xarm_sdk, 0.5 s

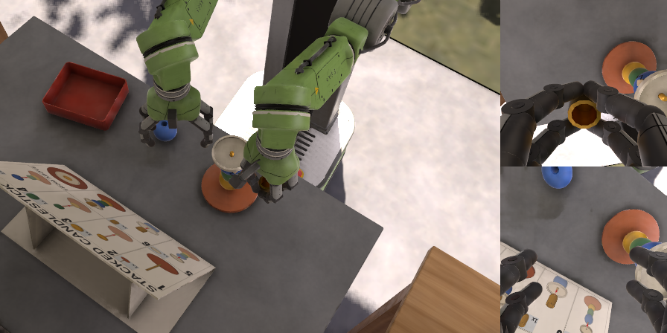R 567 -29 199, 1 0 -100, -51 86 -1, 86, tips 18 -51 147, 18 51 147, -18 51 147, -18 -51 147. L 581 174 217, -1 0 -100, -32 -95 1, 0, tips 20 6 146, 18 -8 146, -18 -7 146, -18 9 146. Base. Camera 972 307 1073, -42 -18 -89, -49 87 5
right.set_servo_cartesian([567.1, -29.1, 198.8, -179.7, 0.3, -149.2])
right.set_gripper_position(581)
right.move_thumb(18.4, -51.1, 147.0)
right.move_index(18.4, 51.1, 147.1)
right.move_middle(-18.4, 51.1, 147.1)
right.move_ring(-18.4, -51.1, 147.1)
left.set_servo_cartesian([581.0, 173.7, 217.1, 179.6, 0.4, -18.6])
left.set_gripper_position(0)
left.move_thumb(19.6, 6.2, 145.6)
left.move_index(18.4, -7.6, 145.7)
left.move_middle(-18.4, -7.2, 145.8)
left.move_ring(-18.4, 8.7, 145.6)
base.move(0.0, 0.0, 0.0)

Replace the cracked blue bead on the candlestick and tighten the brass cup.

right.set_servo_cartesian([530.9, 64.8, 194.8, -180.0, 0.3, -149.2])
right.set_gripper_position(583)
right.move_thumb(18.4, -50.9, 147.0)
right.move_index(18.4, 51.4, 147.0)
right.move_middle(-18.4, 51.5, 147.0)
right.move_ring(-18.4, -51.4, 147.0)
left.set_servo_cartesian([621.6, 260.0, 215.7, 179.7, 0.0, -23.8])
left.move_thumb(18.8, -1.0, 142.6)
left.move_index(18.4, 3.5, 140.7)
left.move_middle(-18.4, 3.7, 140.8)
left.move_ring(-18.4, -2.2, 140.8)
base.move(-0.1, -0.1, 0.0)
